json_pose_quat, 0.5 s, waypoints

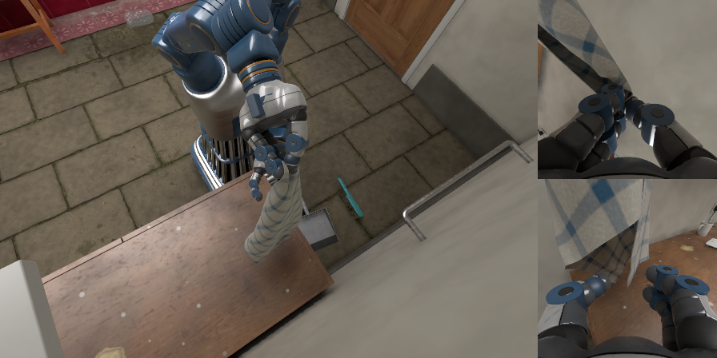R 542 -164 973, 78 -58 -25, -60 -80 0, 40, tips 0 -32 116, 15 30 118, -16 31 118. L 604 -200 1305, 91 -17 -37, 39 65 66, 0, tips 0 4 115, 18 -8 120, -18 -9 120. Camera 742 -346 1675, -31 26 -91, 52 85 7
{"right": {"position": [0.542, -0.164, 0.973], "rotation": [0.192, 0.749, -0.248, 0.583], "gripper": 0.040, "thumb": [0.000, -0.032, 0.116], "index": [0.015, 0.030, 0.118], "middle": [-0.016, 0.031, 0.118]}, "left": {"position": [0.604, -0.200, 1.305], "rotation": [0.534, 0.385, 0.734, 0.167], "gripper": 0.000, "thumb": [0.000, 0.004, 0.115], "index": [0.018, -0.008, 0.120], "middle": [-0.018, -0.009, 0.120]}}

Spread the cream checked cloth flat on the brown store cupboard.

{"right": {"position": [0.561, -0.187, 0.973], "rotation": [0.204, 0.736, -0.254, 0.593], "index": [0.015, 0.031, 0.118]}, "left": {"position": [0.604, -0.201, 1.305], "rotation": [0.535, 0.387, 0.733, 0.167], "thumb": [0.000, -0.004, 0.110], "index": [0.016, -0.002, 0.116], "middle": [-0.016, -0.001, 0.116]}}
